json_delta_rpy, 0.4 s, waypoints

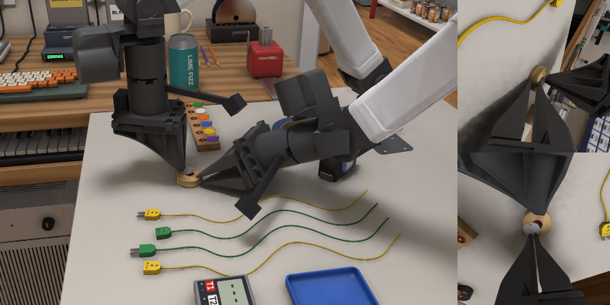R 441 -221 28, 1 -1 -100, 42 91 0, 4. L 410 -188 16, 65 -60 -47, 36 -31 88, 10. Camera 552 413 413, -25 -83 -50, -96 28 1

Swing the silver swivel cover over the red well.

{"right": {"position": {"x": 1.6, "y": 5.4, "z": 0.0}, "rotation": {"roll": -0.1, "pitch": 0.7, "yaw": 16.1}, "grip": 0.03}, "left": {"position": {"x": -0.3, "y": -0.2, "z": -0.2}, "rotation": {"roll": 0.1, "pitch": 0.0, "yaw": -0.1}}}
